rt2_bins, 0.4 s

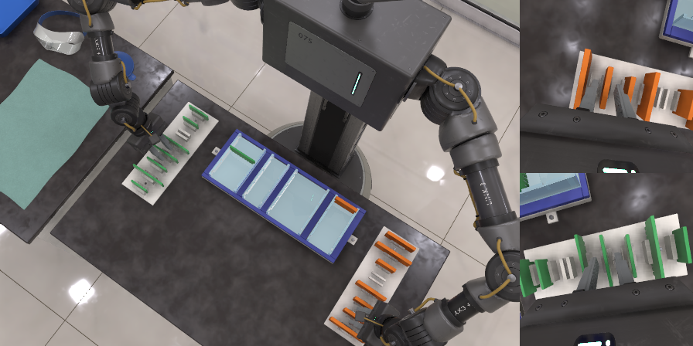R 412 -335 40, 0 43 -90, 100 0 0, 30. L 494 391 38, 0 -43 -90, -100 0 0, 30. Base. Camera 712 204 1454, -27 -18 -95, -57 82 1

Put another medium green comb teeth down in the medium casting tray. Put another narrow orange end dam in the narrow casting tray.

0 128 128 127 128 128 128 186 128 127 127 128 128 128 186 128 128 128
